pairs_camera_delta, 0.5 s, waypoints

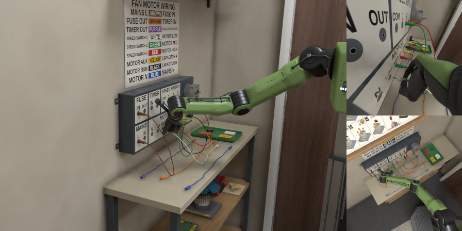R -32 84 1623, -43 79 44, 47 -21 85, 1, tips 18 35 106, 19 56 108, 7 45 64, -10 43 56. Base. Camera 647, 2 -97 -25

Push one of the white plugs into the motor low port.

position x=-13 y=-2 z=+5 rotation rx=-1.5 ry=-0.1 rz=+0.4 grip=-1 thumb thumb_x=+1 thumb_y=+4 thumb_z=-2 index index_x=+1 index_y=-4 index_z=-2 middle middle_x=+0 middle_y=+0 middle_z=+0 ring ring_x=+0 ring_y=+0 ring_z=+0 | base forward=+0 left=+0 turn_left=+0.0
